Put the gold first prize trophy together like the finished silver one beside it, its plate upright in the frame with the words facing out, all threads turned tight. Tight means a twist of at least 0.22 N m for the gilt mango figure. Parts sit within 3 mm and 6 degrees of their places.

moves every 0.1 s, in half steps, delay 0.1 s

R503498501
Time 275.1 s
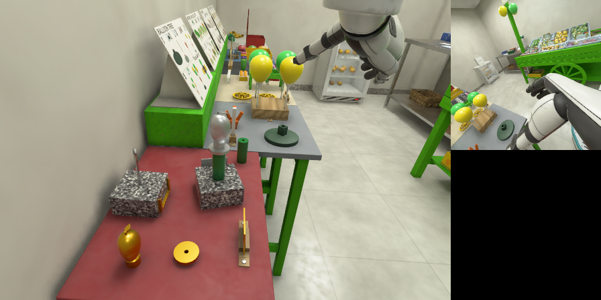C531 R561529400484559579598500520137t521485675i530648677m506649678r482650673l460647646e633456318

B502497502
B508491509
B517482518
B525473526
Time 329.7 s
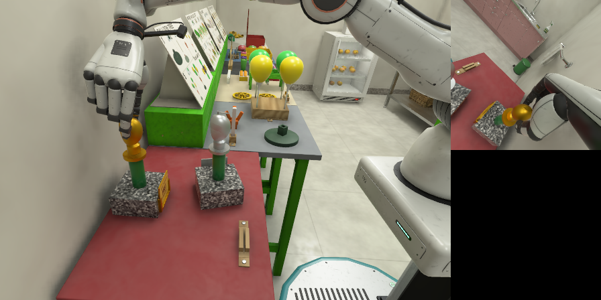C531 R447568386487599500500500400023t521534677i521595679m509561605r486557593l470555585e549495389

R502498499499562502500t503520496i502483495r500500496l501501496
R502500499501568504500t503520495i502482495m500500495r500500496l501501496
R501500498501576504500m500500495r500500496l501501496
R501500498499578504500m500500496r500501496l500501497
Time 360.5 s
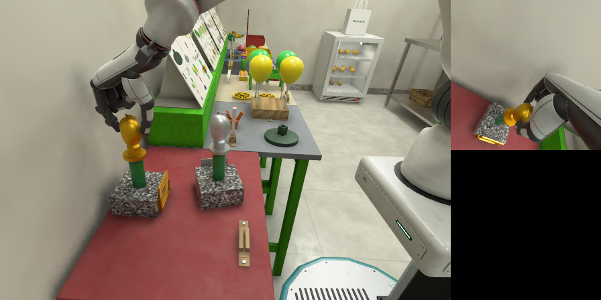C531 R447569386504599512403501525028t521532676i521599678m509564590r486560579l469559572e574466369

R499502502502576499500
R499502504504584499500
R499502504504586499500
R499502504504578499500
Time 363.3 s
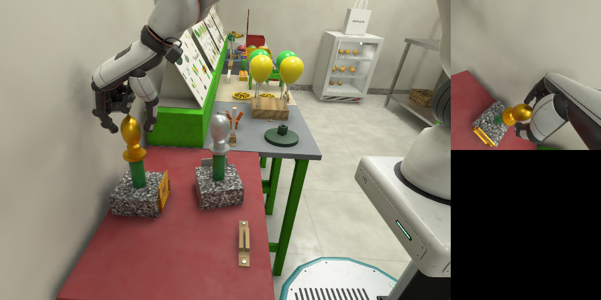C531 R447569387498599515401501484034t521528676i521605678m509561605r486557594l470556583e575465373

R502498501498458501500
R502500501498452499500
R502500501498448499500
R502498501498442499500
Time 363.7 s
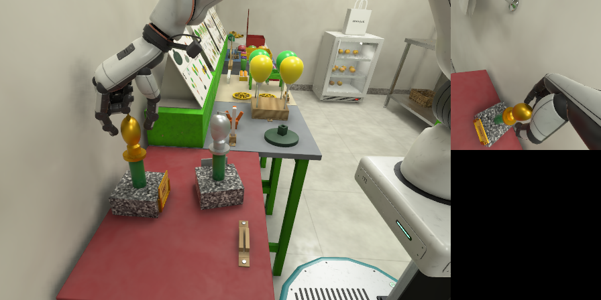C531 R447569387494599514412501453034t521528676i521605678m509561605r486557594l469555584e573467377

R504498501498432499500
R502500501498424499500
R502500501498422499500
R503500503497428497500
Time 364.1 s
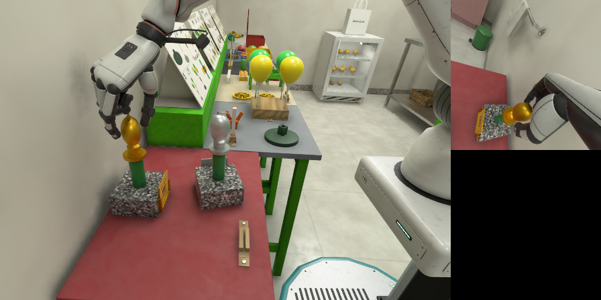C531 R447569387488599509446501416034t521528676i521605678m509561605r486557594l469555584e564475383

R502500501497436497500
R502500501499444496500
R504500501499450496500
R504500499499456496500
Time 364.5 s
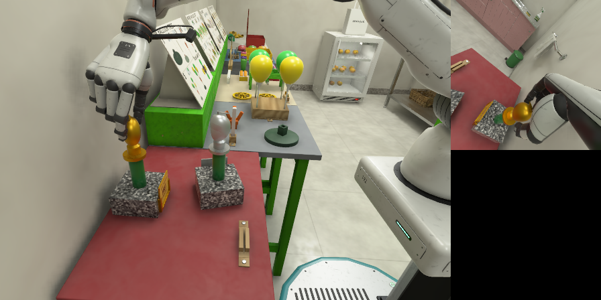C531 R447569387485599502493501400034t521528676i521605678m509561605r486557594l469555584e552490388

R502502499499470496500
hold
R503500497
hold
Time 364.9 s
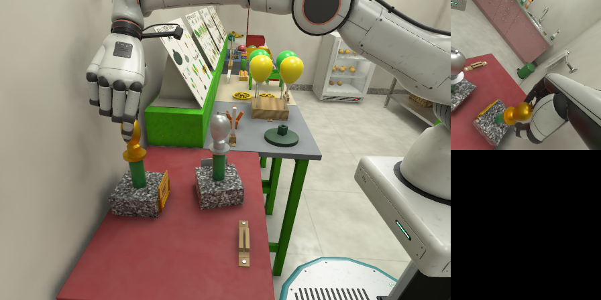C531 R447569387486599498515500401034t521528676i521605678m509561605r486557594l469555584e545502390

hold
hold
Rt500504500i500497500
Rt500505500i500496500
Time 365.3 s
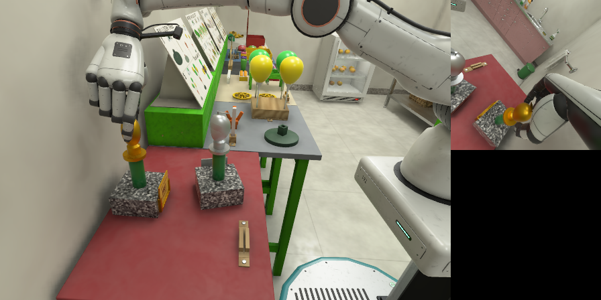C531 R447569387487599498515500401034t521528676i521605678m509561605r486557594l469555584e545503390

Ri500496500
Rt500503500i500501500
R502498499500502500500t500503500i500501500
R502498499501506502500t500503500
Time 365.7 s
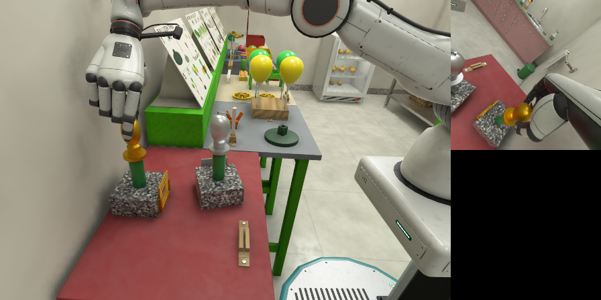C531 R447569387487599498515500401028t522533676i521603678m509561605r486557594l469555584e545503390

R504498499501520502500t500503500
R504498499500536500500i500496500m500500499r500500499
R503498497500548500500t501509498i501489498m500500496r500500496l501501497
R501498498499556502500t501515496i502483496m500499495l501501496
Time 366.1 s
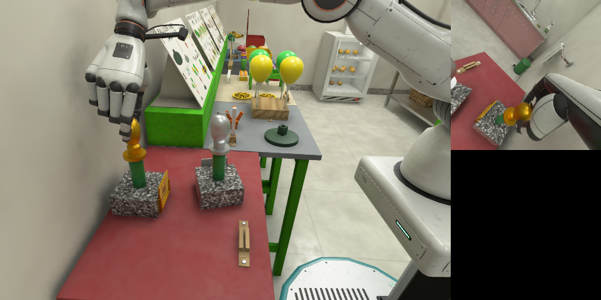C531 R447569387487599500500500400026t521535676i522603678m509562605r486557594l469555584e549495389

R501498498499562504500t502516496i502484496m500500495r500500496
R502498499499570504500t502517496i502484497m500500495r500500496l501501496
R501498498501574504500i501484497m500500495r500500496
R501498498501578504500m500500496r499500496l501501497
